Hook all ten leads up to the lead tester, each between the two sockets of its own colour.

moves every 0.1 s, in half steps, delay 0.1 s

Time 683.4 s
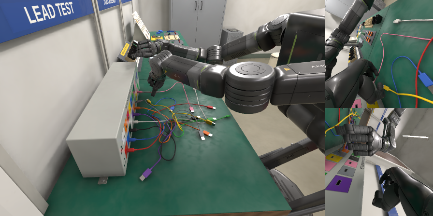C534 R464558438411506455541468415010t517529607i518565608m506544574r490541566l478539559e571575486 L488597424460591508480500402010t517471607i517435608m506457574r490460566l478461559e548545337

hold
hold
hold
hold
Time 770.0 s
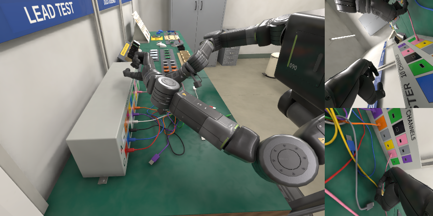C534 R507606441494590544401500485000t517538607i519552609m506545563r490543556l478541551e569556495 L467554397409498542459523412010t517471606i517435608m506457575r490460566l479461560e559572307

R506496494500466500500r500500501l501500501
R508496493500462500500m500500502e525482526
R506496494500460500500e525480528
R506496494498462501500e527482525
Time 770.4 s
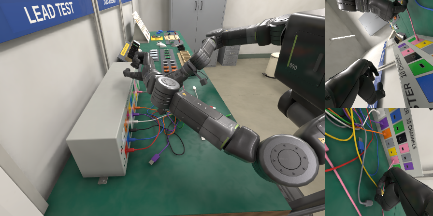C534 R508606440484590541407501463000t517538607i519552609m506544564r490543557l478541552e573554500 L467554397409498542459522412010t517471606i517435608m506457575r490460566l479461560e559571307

R508498491498462501500
R508496491500462500500
R508498491500460500500
R506498494500460500500
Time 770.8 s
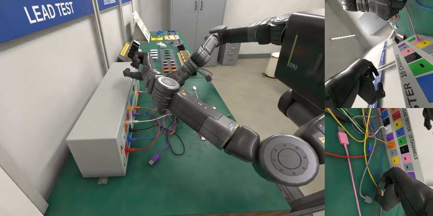C534 R509606438474590535420500439000t517538607i519552609m506544565r490543557l478542552e578551505 L467554397409498542459522412010t517471606i517435608m506457575r490460566l479461560e559571307

R506498494500460500500
R506498494500462500500
R503496491500462500500
R502496491500462500500
